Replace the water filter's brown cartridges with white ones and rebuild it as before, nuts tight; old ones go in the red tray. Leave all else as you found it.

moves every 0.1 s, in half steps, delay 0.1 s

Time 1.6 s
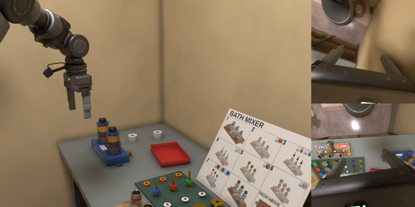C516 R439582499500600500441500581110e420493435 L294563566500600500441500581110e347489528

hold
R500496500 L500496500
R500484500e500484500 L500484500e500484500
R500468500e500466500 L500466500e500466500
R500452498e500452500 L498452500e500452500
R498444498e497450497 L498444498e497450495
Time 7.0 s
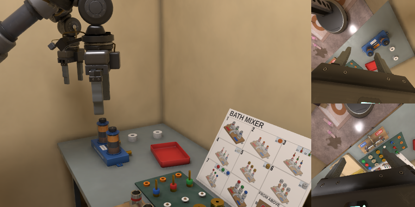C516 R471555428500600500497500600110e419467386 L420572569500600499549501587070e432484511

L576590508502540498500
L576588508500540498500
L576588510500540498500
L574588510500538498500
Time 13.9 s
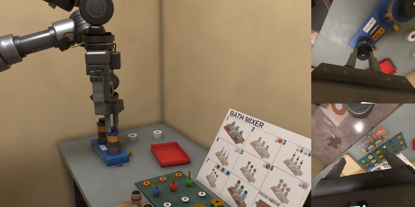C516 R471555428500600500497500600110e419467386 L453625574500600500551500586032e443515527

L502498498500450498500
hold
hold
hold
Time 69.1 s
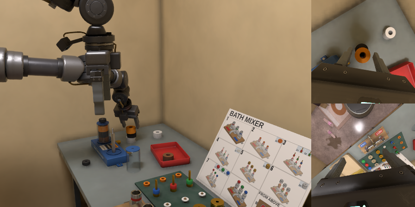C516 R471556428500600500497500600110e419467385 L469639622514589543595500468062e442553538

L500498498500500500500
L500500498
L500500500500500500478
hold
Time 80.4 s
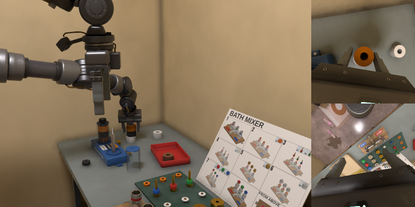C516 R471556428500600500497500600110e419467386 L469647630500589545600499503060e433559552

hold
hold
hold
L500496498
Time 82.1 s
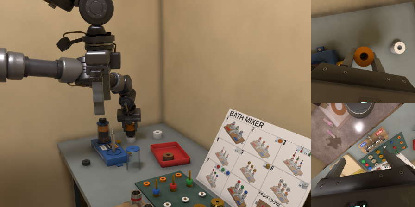C516 R471556428500600500497500600110e419467386 L468645626499589545600500503045e437556546

L500504502
L499508504
L500512502
L500510500
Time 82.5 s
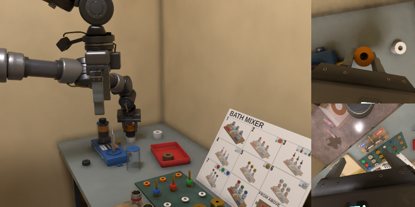C516 R471556428500600500497500600110e419467386 L468646627499589545600500503045e437556547

L500506500
L500502500500500498513
hold
L500500498500500500500
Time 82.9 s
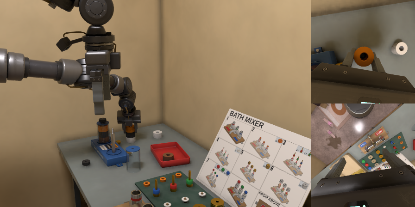C516 R471556428500600500497500600110e419467385 L467647627499589545600499503045e436558548

hold
hold
L500508500
L500516498
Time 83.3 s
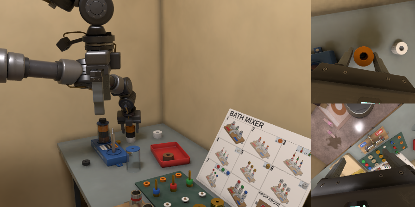C516 R471556428500600500497500600110e419467385 L468647627499589545600500503058e436558548

L498524498
L498526500
L500524500
L500518500
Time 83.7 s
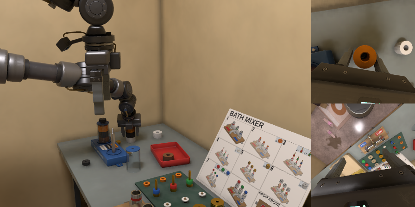C516 R471556428500600500497500600110e419467386 L468652627499589545600500503058e435561549

L500510500
hold
hold
hold
L500500500500500500480
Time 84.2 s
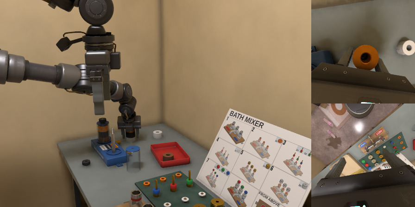C516 R471556428500600500497500600110e419467385 L468654627499589545600500503058e433563550

hold
hold
hold
L500494500
L500484500500500500492
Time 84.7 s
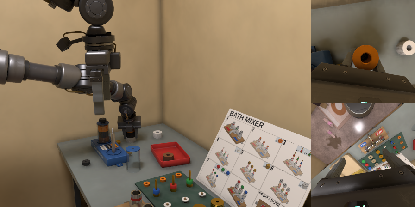C516 R471556428500600500497500600110e419467386 L468654627499589545600500503045e433563550

L500476500
L500472498
L498478500
hold
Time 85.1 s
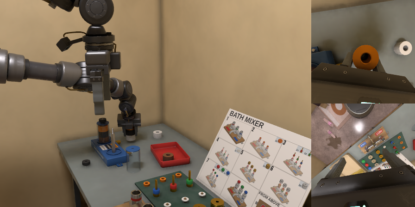C516 R471556428500600500497500600110e419467386 L468650627499589545600500503045e435560549

L500496500
hold
hold
L500484498
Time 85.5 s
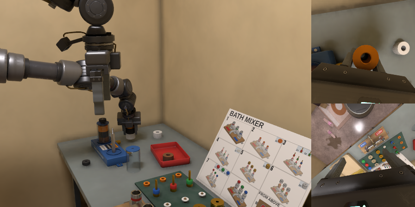C516 R471556428500600500497500600110e419467386 L468649627499589545600500503045e435559548

L499468496
L497456487
L493454478500502500500
L492460472500508500500
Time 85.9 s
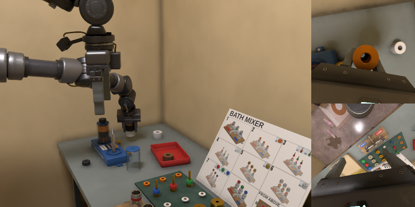C516 R471556428500600500497500600110e419467386 L467644626499589545600499503045e438555545

L492470470500514500500
L489468455500520500500
L483460439502524502500
L479448420502526500500
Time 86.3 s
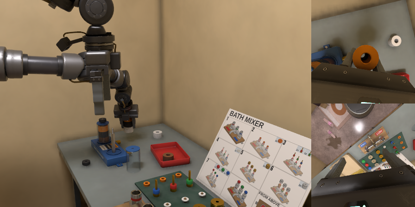C516 R471556428500600500497500600110e419467386 L466637620504589545600499494045e444549535

L476444411500528500500
L475440407500530500500
L473442406500532502500
L475444409500532502500
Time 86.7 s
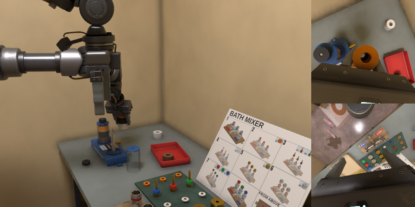C516 R471556427500600500497500600110e419467386 L461626602513589544597499474045e449541515

L477446409500532502500
L477452417500528502500
L480458430498524502500
L486472450498518500500
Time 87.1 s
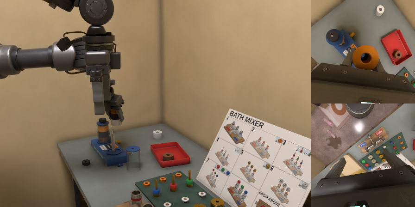C516 R471556428500600500497500600110e419467386 L457615584522589541589500454045e450533498

L493486468498514500500
L496504483
L496516489
L496516491
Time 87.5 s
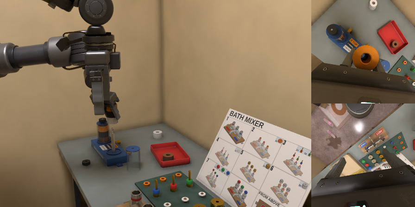C516 R471555428500600500497500600110e419467386 L455611577526589538583499445045e449529494

L499506496
hold
hold
hold
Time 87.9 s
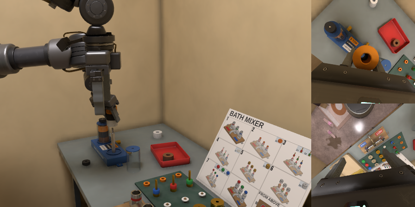C516 R471556428500600500497500600110e419467386 L455614576526589538584499445045e449530493

L500514500502502500500
L500532498502502502500
L498550498
L498556500
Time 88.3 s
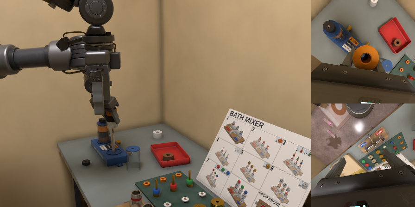C516 R471555428500600500497500600110e419467385 L455616576525589538583500444045e449533493

L498562500e502546502
L500562500
L500562500
L498562500
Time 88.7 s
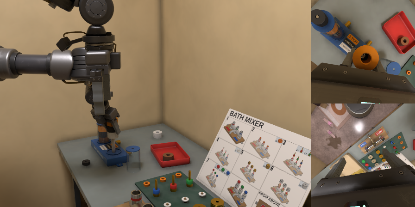C516 R471555428500600500497500600110e419466385 L455629576525589538583500444045e450542493

L500560500
L500556500
L500542500
L500528500
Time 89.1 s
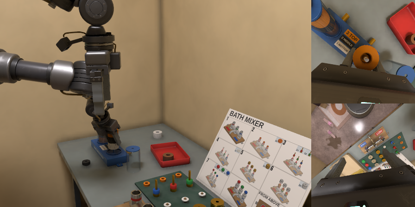C516 R471556428500600500497500600110e419467385 L454641575525589538583500444045e449553493

L500514500
hold
hold
L500500500500500500515
